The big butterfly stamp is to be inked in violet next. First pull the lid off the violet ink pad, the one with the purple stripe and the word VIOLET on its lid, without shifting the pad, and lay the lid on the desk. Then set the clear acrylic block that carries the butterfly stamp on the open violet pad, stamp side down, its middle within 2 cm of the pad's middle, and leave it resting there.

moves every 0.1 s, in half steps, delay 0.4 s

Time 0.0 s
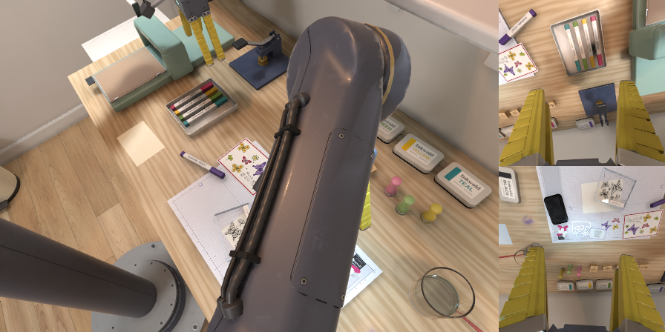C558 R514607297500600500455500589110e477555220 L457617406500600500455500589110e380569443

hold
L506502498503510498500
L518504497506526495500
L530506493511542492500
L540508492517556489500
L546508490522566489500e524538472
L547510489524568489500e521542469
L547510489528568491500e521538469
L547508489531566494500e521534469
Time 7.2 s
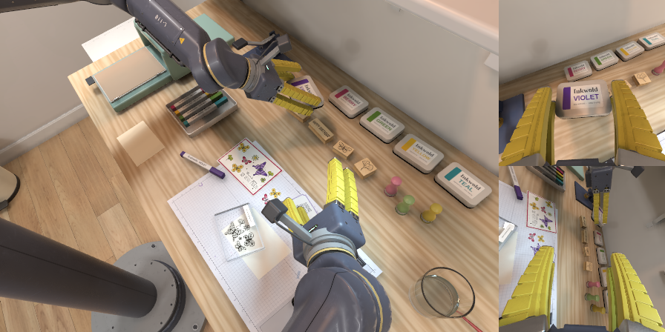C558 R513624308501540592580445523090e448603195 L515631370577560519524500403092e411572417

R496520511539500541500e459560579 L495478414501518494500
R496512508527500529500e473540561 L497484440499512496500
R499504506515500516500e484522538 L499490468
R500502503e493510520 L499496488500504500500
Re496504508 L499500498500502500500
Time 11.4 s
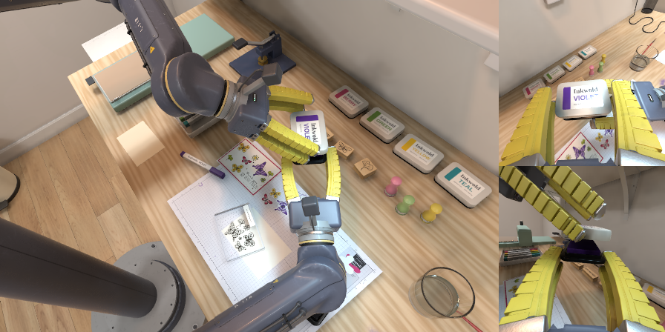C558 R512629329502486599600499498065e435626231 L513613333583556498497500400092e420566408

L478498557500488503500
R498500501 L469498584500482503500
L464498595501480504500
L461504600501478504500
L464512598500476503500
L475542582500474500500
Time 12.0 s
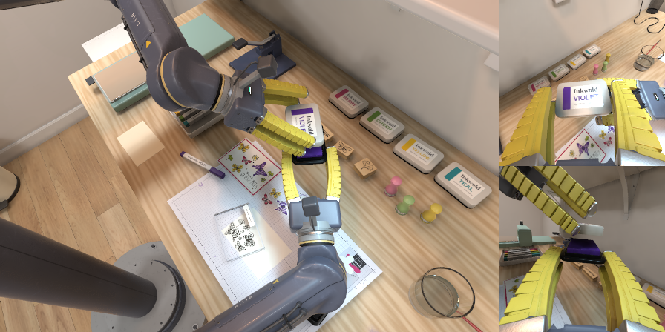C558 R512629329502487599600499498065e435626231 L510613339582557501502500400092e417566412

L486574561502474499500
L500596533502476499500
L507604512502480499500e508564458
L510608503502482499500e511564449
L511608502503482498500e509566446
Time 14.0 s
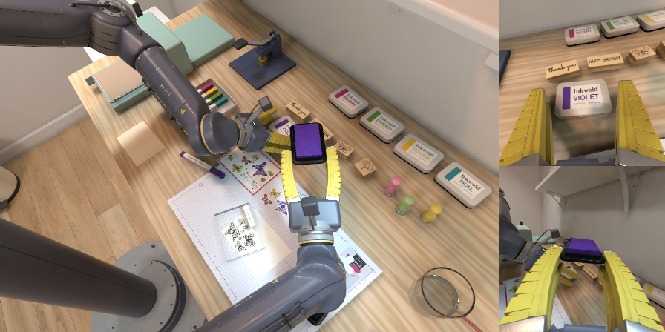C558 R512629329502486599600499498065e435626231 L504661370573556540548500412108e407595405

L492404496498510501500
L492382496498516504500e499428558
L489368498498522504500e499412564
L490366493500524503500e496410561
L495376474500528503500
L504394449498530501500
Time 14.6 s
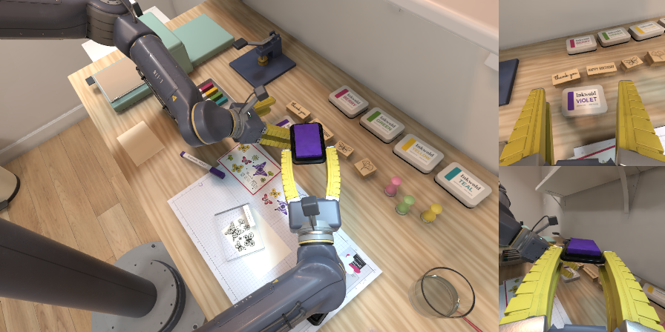C558 R512629329502486599600499498065e435626231 L502646369574557535543500410108e406585414

L518432421499530498500
L528472398499528498500
L532494390500524497500
L530500397501522494500
L523504417499518496500
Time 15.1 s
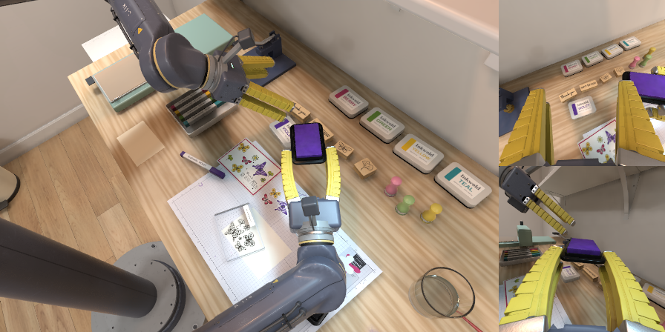C558 R512629329502486599600499498065e435626231 L501614362580558516520500402108e408566422

L516504442499514496500
L508502471
L503500490
hold
L500500500
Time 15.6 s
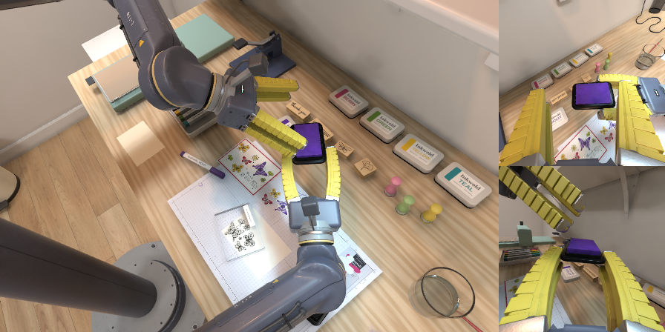C558 R512629329502486599600499498065e435626231 L509613336583556500500500400108e418568410

hold
hold
L508524501500500507500
L516548501500500513500
L516552501501500512500
L510540500500500507500
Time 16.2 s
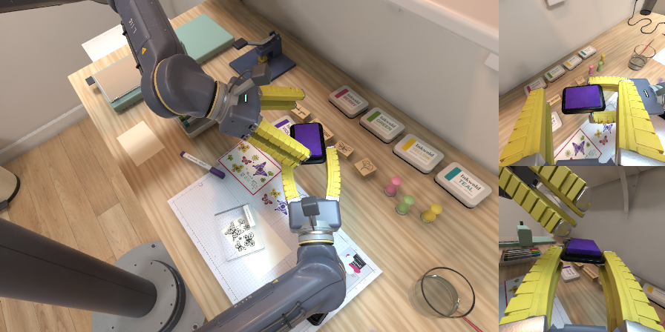C558 R512629329502486599600499498065e435626231 L509613333584555498498500400108e418568409

L506522498
hold
hold
L498498501500500500476
hold
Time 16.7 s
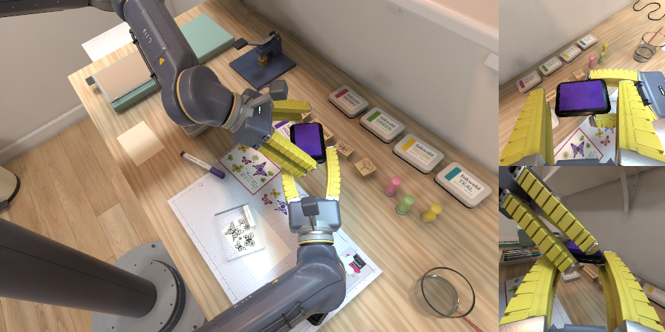C558 R512629329502486599600499498065e435626231 L513624333579561498498500400108e420570405

L500500500
hold
hold
hold
hold
hold
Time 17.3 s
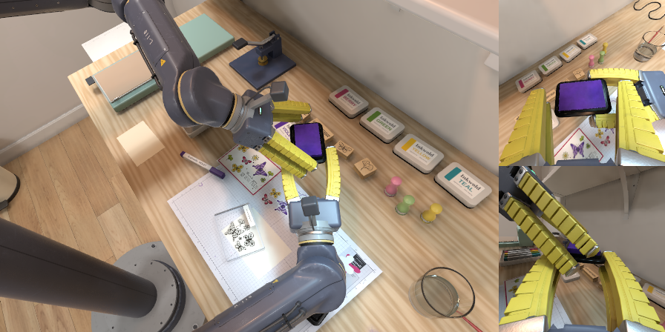C558 R512629329502486599600499498065e435626231 L513624333579561498498500400098e420570405

hold
hold
R500500500500500500517
hold
hold
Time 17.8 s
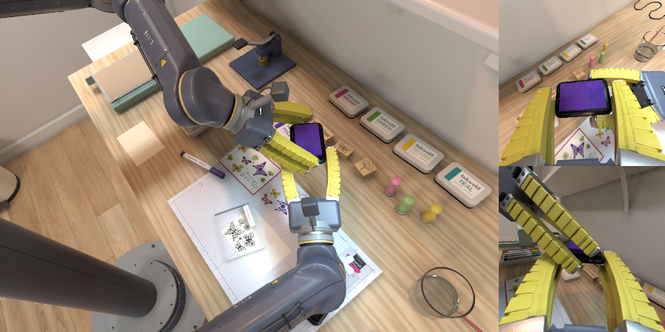C558 R512629329502486599600499498065e435626231 L513624333579561498498500400093e420570405

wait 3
R499502486 L503490513
R500506460 L504474532500496500500
R499508433 L508480560500490503500
R498504418 L510506588499484506500
R498496411 L512528609499478506500
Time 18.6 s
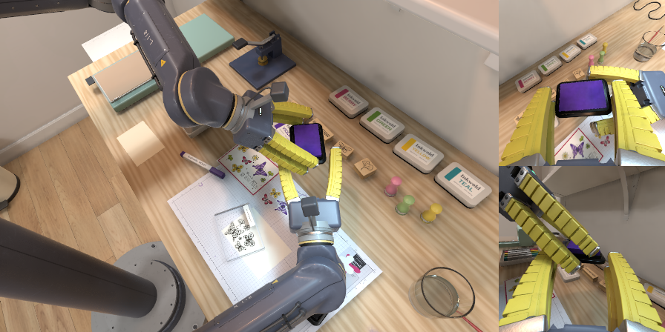C558 R512629329502486599600499498082e435626231 L512624333579561498498500400093e420570405

R497484407e479504446 L511538613499476506500
R498470406e479502446 L511540613501474504500
R498462408 L512540614500474503500
R499460420 L511538613501474502500
R500468440 L510540613501474502500
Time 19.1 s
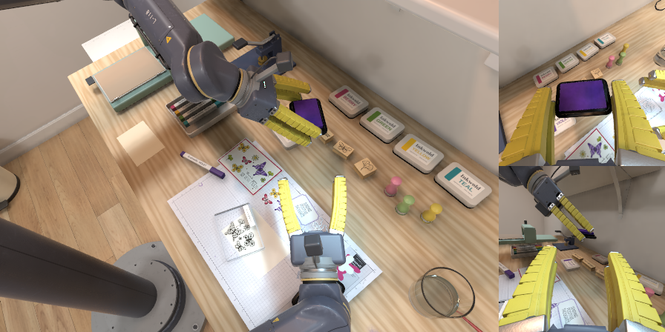C558 R512630309502487599600499497082e431627215 L515624355576564508511499401093e414568415

R498480464 L511540613502474499500
R499492486 L511538613502474499500e489512506
L511538613502474499500e494512502
L511540613503474498500e496516495
R500500500 L511540610504476495500
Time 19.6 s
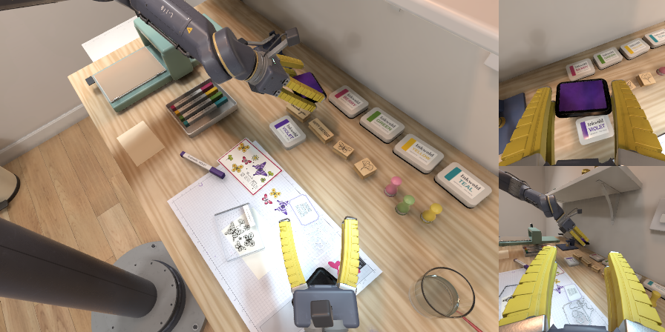C558 R511621288503487599600499497082e428624201 L518635386571566526535500406093e409572419

L512538604504478495500
L513540596502482496500
L517540582502486496500
L520538565503490498500
L520542550
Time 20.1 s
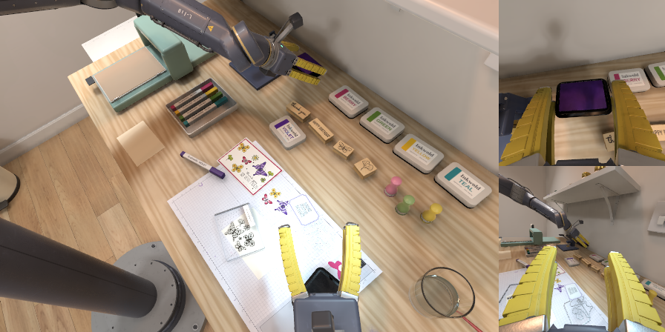C558 R511620287502486599600499498082e428624201 L521646416564564543556500417093e408577417

L519540535
L515534519
L509522506500500500515
L504510499
hold
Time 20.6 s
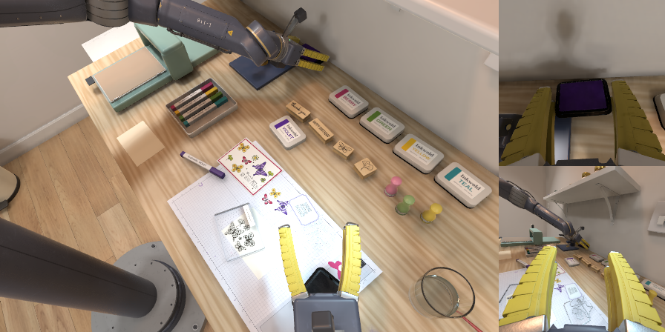C558 R511620287502486599600499498082e428624201 L526657436560562550564500423093e414583406

hold
L502500499
hold
hold
hold
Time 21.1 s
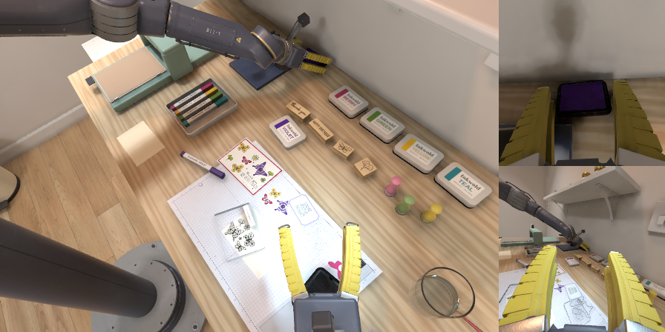C558 R511620287502486599600499498082e428624201 L527661438561562550564500423107e415585402

L498478497
L493456490
L485444477
L478446461
L479454463e478472544
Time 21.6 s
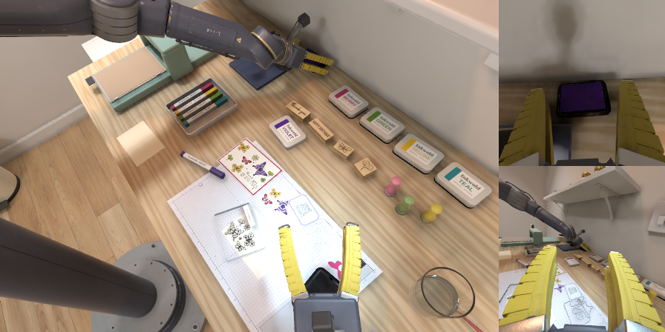C558 R511620287502486599600499498082e428624201 L527660437561562550564500423110e415584403

L483470471
L492484483500500500500
L498494494
hold
hold
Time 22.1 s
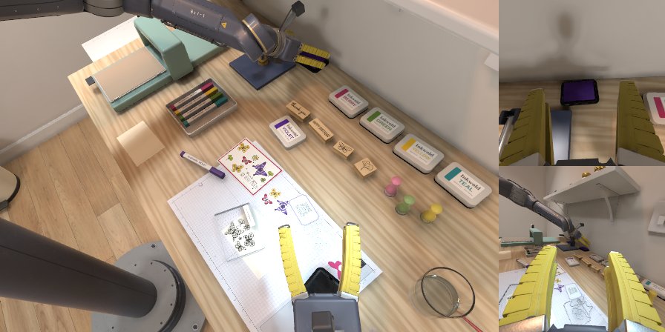C558 R511620287502486599600499498082e428624201 L523648430561562550564500423110e409578415

L488496474
L472492443500504500500
L459490413498512501500
L454492397498522504500
L454494390498536504500
L454500394498548501500
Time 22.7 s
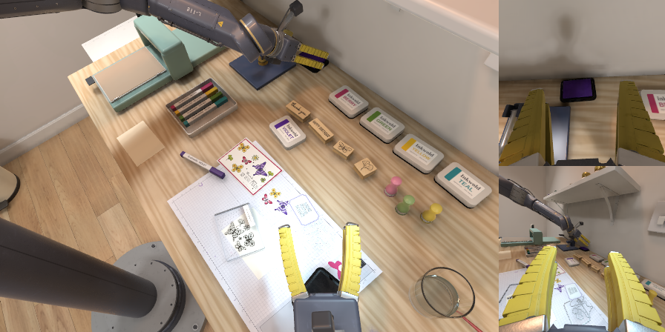C558 R511620287502486599600499498082e428624201 L521646427561562550564500423110e408577417

L457502397500554500500
L458504399500554500500e477482530
L458502399498556501500e484478525
L459502400498556501500
L459502403498556501500
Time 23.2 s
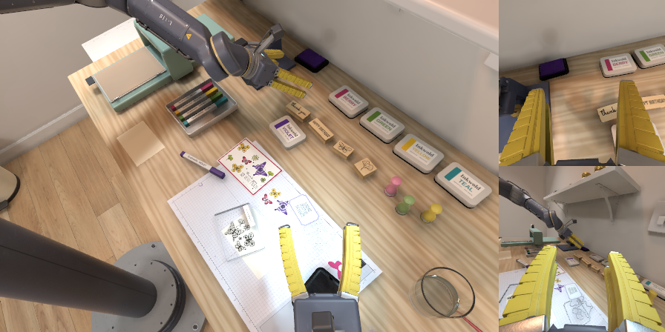C558 R511620287502486599600499498082e428624201 L508644397572563529537500407110e398576427

L458504402500556500500
L456502400500556500500
L456502400498556501500
L456502400498556501500
L458502402498554501500
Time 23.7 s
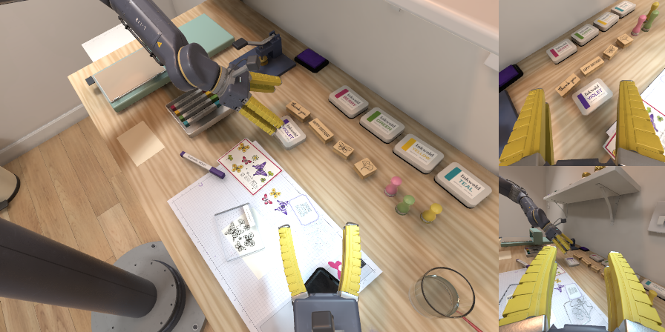C558 R511620287502486599600499498082e428624201 L497644370577563491487500401110e396571432

L458500402500556500500
L458502402500556500500
L456502403500556503500
L456502403500554503500
L458500409500552500500
